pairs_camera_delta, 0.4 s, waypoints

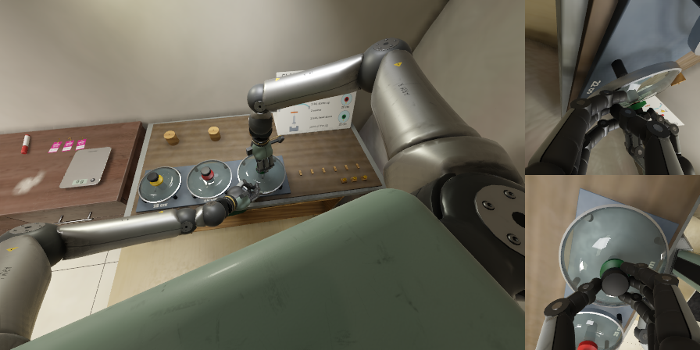R -7 -48 747, -1 50 86, 49 75 -44, 35, tips 0 -23 144, 23 21 146, 0 30 147, -23 14 144. L -37 57 730, 49 -27 83, -51 -86 3, 0, tips 0 5 140, 23 10 139, 0 -5 146, -23 7 141. Base. Camera 735, 0 -51 -86

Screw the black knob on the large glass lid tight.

R: position x=+4 y=-2 z=+2 rotation rx=-0.3 ry=+26.0 rz=+45.0 grip=-15 thumb thumb_x=+0 thumb_y=+21 thumb_z=-9 index index_x=+0 index_y=-9 index_z=-3 middle middle_x=+0 middle_y=-19 middle_z=-4 ring ring_x=+0 ring_y=-2 ring_z=-1 | L: position x=+0 y=+0 z=+4 rotation rx=-0.2 ry=+0.0 rz=+0.0 grip=+2 thumb thumb_x=+0 thumb_y=+9 thumb_z=+3 index index_x=+0 index_y=-11 index_z=+7 middle middle_x=+0 middle_y=+0 middle_z=+1 ring ring_x=+0 ring_y=-10 ring_z=+5 | base forward=+0 left=+0 turn_left=+0.0
